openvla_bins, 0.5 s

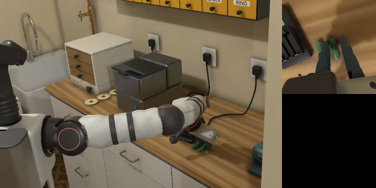R 234 182 1425, 43 65 63, 64 27 -72, 23. Camera 809, -9 -90 -42

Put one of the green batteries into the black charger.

131 133 132 128 128 128 61
